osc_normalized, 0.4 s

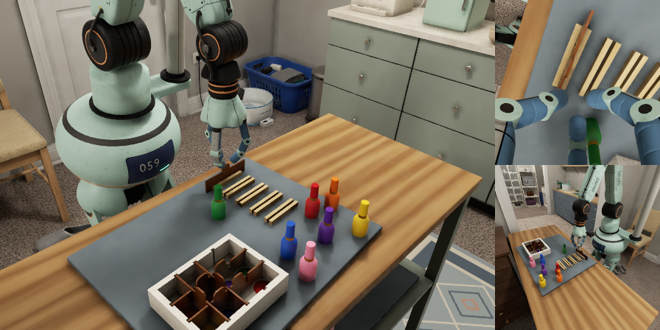R 313 29 97, 1 -1 -100, 100 -8 1, 22, tips 0 -19 147, 16 10 147, -16 10 147. Base. Camera 880 -487 586, -58 60 -55, 71 70 1

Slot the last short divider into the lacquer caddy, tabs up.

[-0.094, 0.112, -0.089, -0.003, 0.002, 0.157, 0.70, 0.000, 0.000, 0.000, 0.000, 0.000, 0.000, 0.000, 0.000, 0.000, 0.000, 0.000, 0.000]
